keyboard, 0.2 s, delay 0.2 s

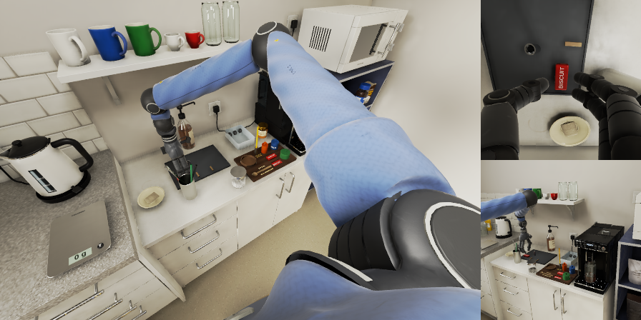R -289 668 633, 4 100 -1, 54 -3 -84, 40, tips 0 -32 177, 15 31 178, -15 30 178. Base. Head -34 44. Camera 744, 0 69 72, 100 0 0

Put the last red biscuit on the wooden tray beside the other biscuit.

> f1
